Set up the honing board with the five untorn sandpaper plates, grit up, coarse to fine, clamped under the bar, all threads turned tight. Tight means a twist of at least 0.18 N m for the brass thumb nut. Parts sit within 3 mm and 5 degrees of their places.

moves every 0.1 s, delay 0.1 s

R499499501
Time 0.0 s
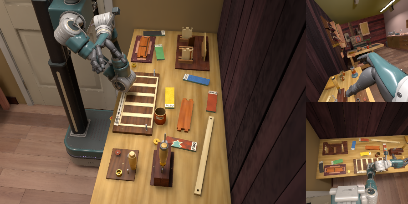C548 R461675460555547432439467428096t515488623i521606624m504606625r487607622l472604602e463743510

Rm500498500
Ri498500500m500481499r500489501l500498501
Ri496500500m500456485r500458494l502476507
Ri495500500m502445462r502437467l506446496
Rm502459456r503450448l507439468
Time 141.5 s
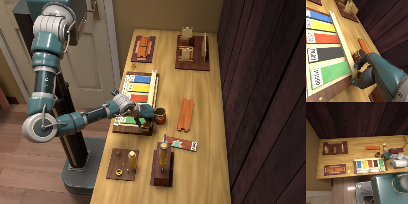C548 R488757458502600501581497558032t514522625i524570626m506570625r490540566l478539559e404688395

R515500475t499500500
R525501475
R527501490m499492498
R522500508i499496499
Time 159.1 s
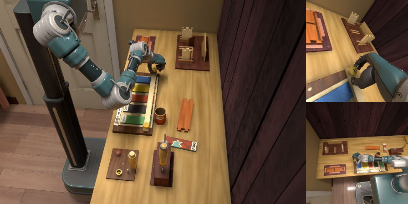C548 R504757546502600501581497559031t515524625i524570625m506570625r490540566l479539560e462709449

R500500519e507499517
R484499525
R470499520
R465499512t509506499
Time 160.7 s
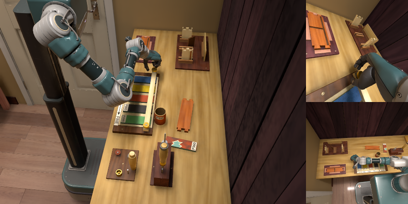C548 R496757553502600501581498559032t515523624i523570625m506570625r490540566l479539560e462711455

R515501475t499500500
R525501475m499496499
R527501490m499492498
R521500508
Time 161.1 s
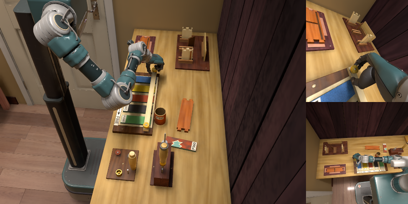C548 R502757545502600501581498559033t515524624i524572626m506571625r490540566l479539560e462708448

R503499524m500499500
R486499527m500501500
R471500520e495508513
R466499511t509506500e492508503
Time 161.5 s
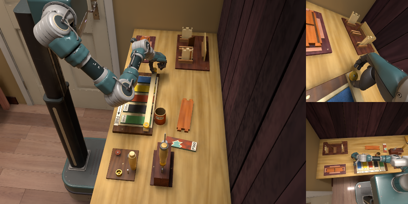C548 R503757551502600500581498559038t508517624i524570625m506570625r490540566l479539560e464708454

R479500494t506506500e493504490
R496500481t501502500e496498481
R515501474t499500500
R526501475
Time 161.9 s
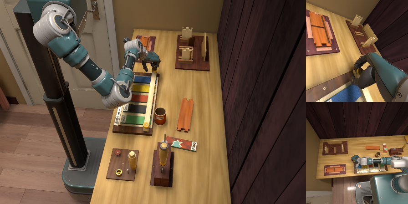C548 R498757548502600501580497560034t516524624i524570625m507577626r490540566l479539560e462709450

R527501490m499491499
R521500508m500497500
R504499524
R486499527m500501500
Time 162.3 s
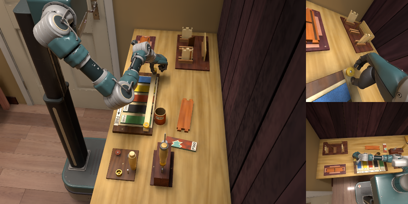C548 R506757547502600501581498559031t515524624i524570625m506569625r490540566l479539560e464707449

R470500521e494508513
R465500512t509506500e491508503
R479500494t505506500
R497500480t501502500
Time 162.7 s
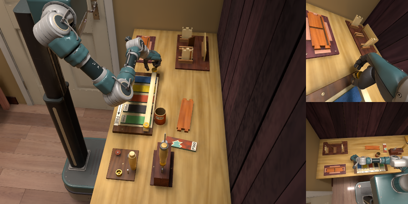C548 R495757553502600501581498559031t516524624i524570625m506570625r490540566l479539560e462710454

R515500474
R525501475t499499500m499496499
R527501490m499492498
R522500508
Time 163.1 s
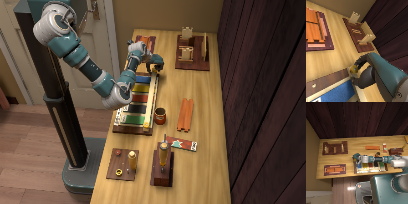C548 R504757544502600501581498559032t515524624i524571626m506570625r490540566l479539560e463708448

R504499524m500499500
R486500527m500501500e502504522
R470500520e495507513
R466499511t509506500e491508503
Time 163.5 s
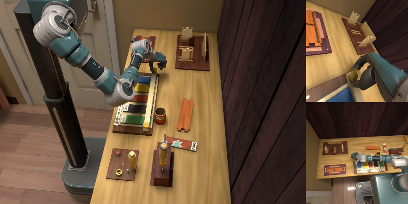C548 R503757551502600500581498559038t508517625i524570625m506570625r490540566l479539560e464708454

R479500494t506506499
R496501481t501502500
R515500474
R525501475t499499500m499496499
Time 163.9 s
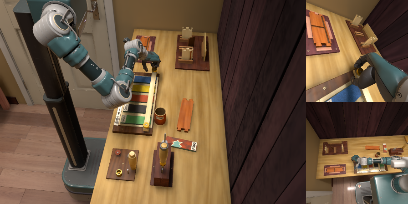C548 R498757548502600501580497560034t516524624i524570625m507577626r490540566l479539560e462709450

R527501490m499491499
R521500508m500497500
R504498524
R486500528m500501500e502504522
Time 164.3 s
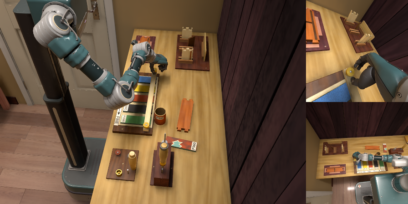C548 R506757548502600501581498559033t513522624i524570625m506569625r490540566l479539560e465707452

R470500521e495507513
R466499511t508507500e491508503
R479500493t504506500
R495501482t501502500
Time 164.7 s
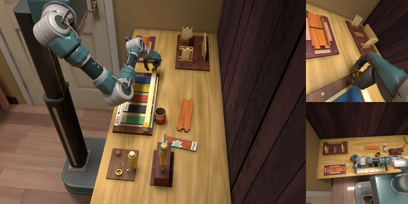C548 R496757553502600501581498559032t515523624i524570625m506570625r490540566l479539560e463709455

R503501484
R503501491t499499500m499496499
Rm499491498
R498501497m499489498
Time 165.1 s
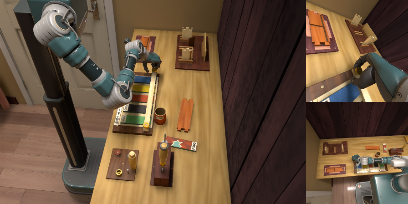C548 R497757549502600501580497560035t515524624i523570625m507578627r490540566l479539560e462709450

Rm499488497
R503501493m498486497
R515501485m498485496
R524501484m498483496
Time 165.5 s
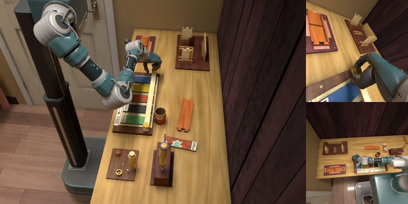C548 R499757547502600501580497560034t515524624i524573626m506573626r490540566l479539560e462709449

R525501496m500487496
R515500515i500497499m501501500
R497499527i500499500m501507502e506501524
R479500526m501508502e499505519
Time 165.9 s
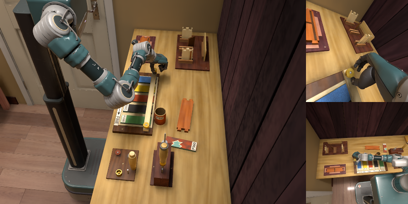C548 R506757549502600500581498559032t510521624i524570625m506565624r490540566l479539560e465707452

R467499517t505503500e493509509
R470500505t509508500m500502501e490508498
R486500488t503504500
R504500477t500501500
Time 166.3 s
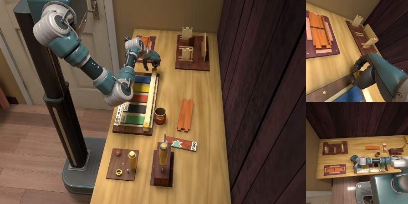C548 R496757553502600501581498559031t516524624i524570625m507570625r490540566l479539560e463710454

R519500474
R527502480t499499500
R527501497m499493498
R515499515m500498499
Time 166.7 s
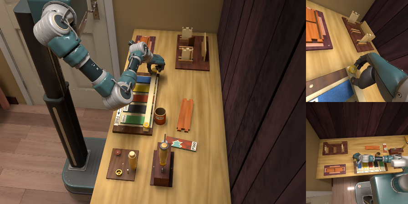C548 R503757545502600501581498559032t515524624i524571626m506571626r490540566l479539560e463707448

R496498527
R478500525m500501500e499506519
R467500517t506503500
R471500504t509508500
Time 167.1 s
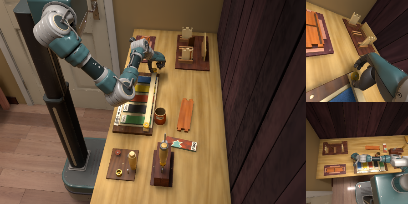C548 R501757552502600501581498559036t511519625i524570625m506570625r490540566l479539560e465708454

R486500488t503503500
R504500477t500501500
R519500474
R527501480m499493499
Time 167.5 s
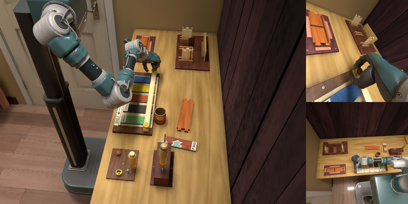C548 R499757547502600501580497560035t516524624i524572626m507576626r490540566l479539560e462708449

R526501497m499493499
R515500515m500498500e511495517
R497499527
R479500525m500501500
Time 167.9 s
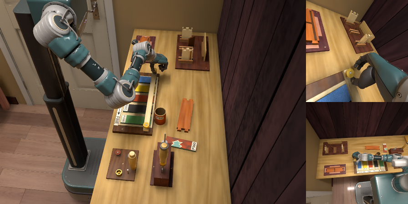C548 R506757548502600501581498559032t514522625i524570625m506569625r490540566l479539560e465707450

R467499518
R470499505t509508500
R486500488t503503500
R504501477t500501500
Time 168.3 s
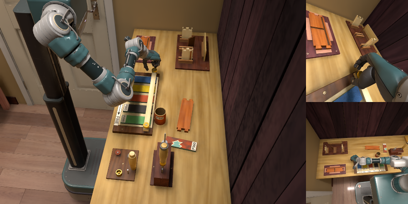C548 R495757552502600501581498559031t516524625i524570625m506570625r490540566l479539560e462710453

R519501474e506489478
R527501480m499494499
R527501496t499499500m499493499
R515499515m500498500
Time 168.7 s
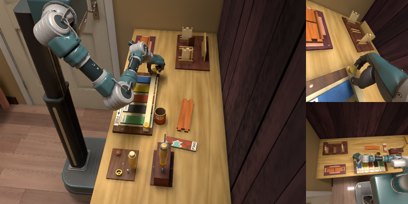C548 R505757545502600501581498559031t515524625i524570626m506570625r490540566l479539560e465706448

R496499527
R479499526m500501500
R467500517t506503500
R470500504t509508500
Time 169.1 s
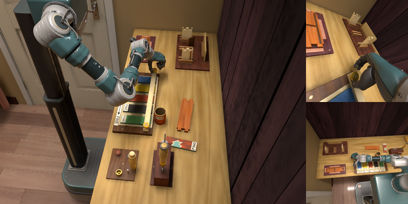C548 R501757552502600501581498559037t511518625i524570625m506570625r490540566l479539560e465708454

R485500488e496501485
R504500477t500501500e502494479
R520500474e505489478
R528501479m499493498
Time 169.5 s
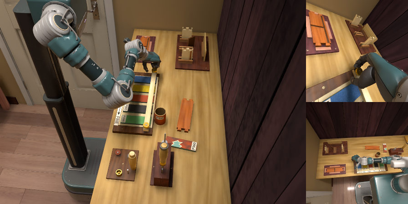C548 R499757547502600501580497560035t516524625i524572626m507575627r490540566l479539560e463708449

R527501497m500493498
R515500515m500498500
R496499527m500501500
R479499525
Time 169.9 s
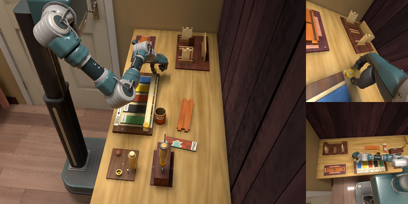C548 R506757549502600500581498559034t510521625i524570625m506569625r490540566l479539560e466707452

R466499518m500501500
R470500505t509508499e492507498
R486500488t503504499
R505500477t500501500
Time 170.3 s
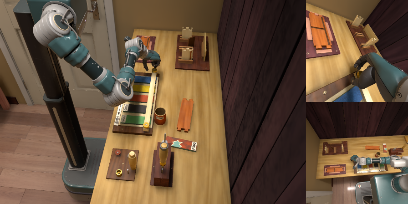C548 R496757552502600501581498559031t516524624i524570625m506571625r490540566l479539560e463709453

R519500474
R526502480m499493499
R526501497m499493498
R515499515m500498500
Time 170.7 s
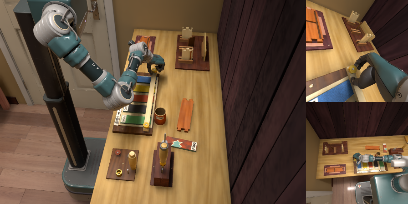C548 R505757545502600501581498559031t515524624i524570626m506569625r490540566l479539560e464706448

R496499527m500501500e506501523
R479500525
R467499517
R471499505t508508500
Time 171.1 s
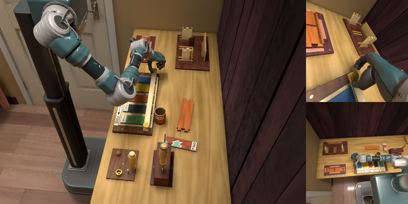C548 R499757553502600501581498559034t513521625i524570625m506570625r490540566l479539560e464708455

R485500488t503503500
R499501482t500501500
R503501487t499499500
Rm499494499
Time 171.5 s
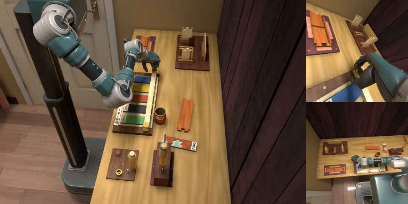C548 R496757550502600502580497560034t516524625i524570625m508577626r490540566l479539560e462709451

Rm498491499
Rm498489498
R499501496m498488497
R509501489m499486497
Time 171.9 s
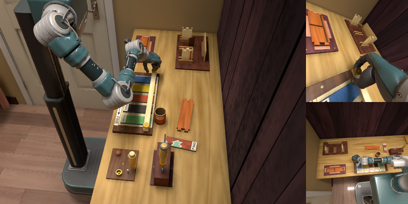C548 R497757549502600501580497559035t515523625i524570625m507578627r490540566l479539560e462709450

R520501482m499485496
R526501489m499485496e511489496
R523501505
R506499522m500504501
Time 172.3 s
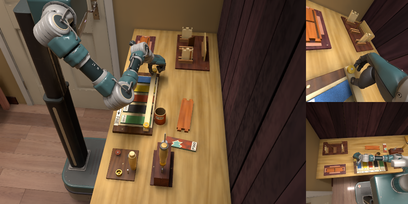C548 R504757545502600501581498559028t515523625i524570626m506563623r490540566l479539560e464706447

R488500528m501507502
R472500522m501507502
R464499513t510504500
R475499498t512507500
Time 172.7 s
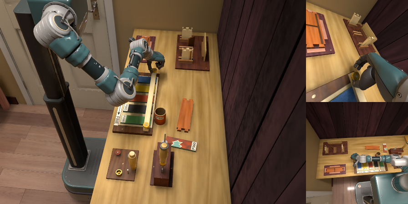C548 R500757552502600501580498559034t511520625i524570625m506569625r490540566l479539560e465708454

R494500482t503502500e498497481
R514501474t499500500
R525501474
R524502483m498492498
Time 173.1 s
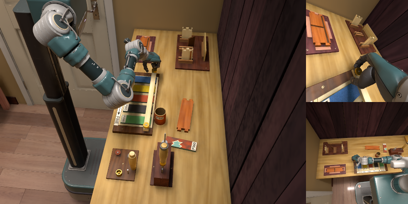C548 R500757547502600501580498560034t516524624i525573626m507574626r490540566l479539560e464707448

R512501499m499495499
R498499513m499499500
R492499516
R491500511m500501500
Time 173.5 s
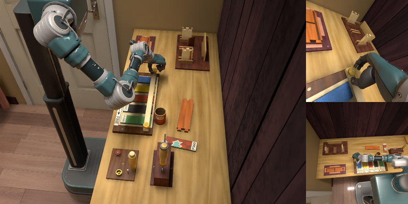C548 R503757547502600501581498559031t515524624i524570625m506569625r490540566l479539560e465707449

hold
hold
hold
hold
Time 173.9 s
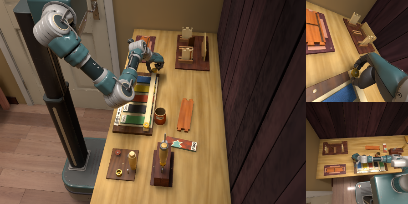C548 R501757549502600501581498559031t515524624i524570625m506570625r490540566l479539560e464707451

R499500501t500505500i500495500m500495500
R498501500m500490500
Rt500505500i500495500m500495500
Rt500505500i500494500m500501500
Rt500508498i499495499m500496498
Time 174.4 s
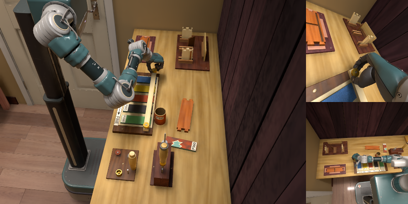C548 R501757549502600501581498559023t515527625i524566626m506565626r490540566l479539560e464708451

Rt502522492i498489496m500488495r500500498l500500498
Rt503527489i498486494m499484493r500500497l501500497
R499500501500502500500t503525490i498486495m499486494r500500497
R499499501500507500500t503526490i498485495m499485494r500500497l501501497
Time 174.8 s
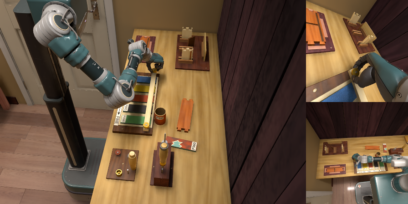C548 R501757549502600501581498559018t515530624i524564625m506564625r490540564l479539557e464708451

R499499501500514500500t503528489i497484495m500484494r500500497
R499499501499518500500t504531487i497483494m500483493r500500497l500500498
R499499501499519500500t506534485i496482493m500482492r500500497l500500498e493508515
R499500500500518499500l500500498
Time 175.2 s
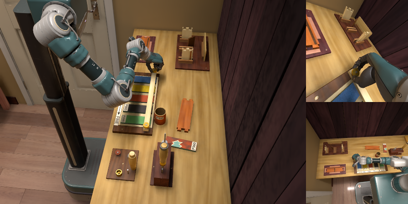C548 R501757549502600500592498540018t512531624i525563625m506564625r491540560l479539554e461711456

R499500499500518499500t509532487i496484494m499482492r500501497l500501498
R498500499500519500500t510530488i497485495m499483493l500501498
R498500500499519500500t510528489m499485493
R498500500499519500500t510526490i497486495m500485494r499501499l500501499
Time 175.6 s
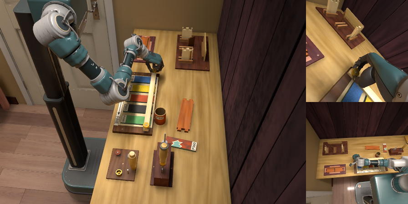C548 R501757549502600501598498518017t511531624i525563625m506564625r491541557l479540552e458714460

R498500500499519500500t510525491m500486494e495505518
R498500500500519500500t511524491i496487495r499502499l500501499
R497500500500518500500t511523492
R497500500500518500500t512523492i497488496m498487495e499500518
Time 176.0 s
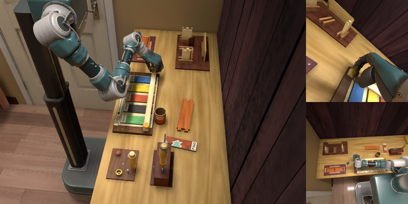C548 R501757548502600500600498493018t511531624i524563625m507564625r490542556l478542551e455716467

R497500500499519500500i497487496m498487494e505495517
R496500501499519500500e509493517
R496500501500519501500e509493517
R497500502500518501500t512523491i497483494e508493517
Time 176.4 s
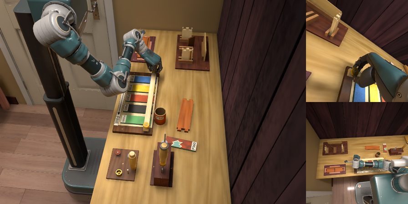C548 R500757548502600500595498468017t512532623i525566626m505562624r490542556l478542551e456715473

R497500502500517500500e507493516
R497500502500512500500t513523491i496481493m500491496
hold
hold
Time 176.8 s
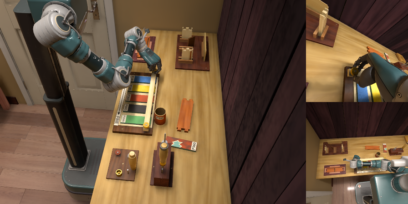C548 R500757548502600500587498450015t512533623i526566626m505561624r490542556l478542551e458713478

R499500503t511517495i496487496m500493498e505496502
R500500504t504506499i498495499m500498499e508494502
R501500504t500499500i500501500m500501500e509493502
R501500504500499500500m500501500e508494501
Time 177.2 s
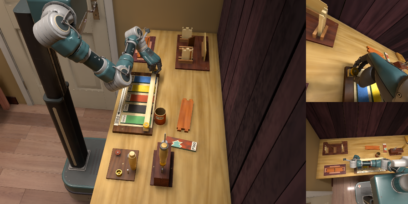C548 R500757548502600500587498450017t511532624i526566626m505561624r490542556l478542551e460712479

R500500504500492500500t501498500i500502500m500502500
R500500504500484500500t502498500i500502500m500502500
R500500503500479501500t502494500i500505500m501505500r500499501l500499501
R500500502500478501500t504493500i499504499m501507500r500497503
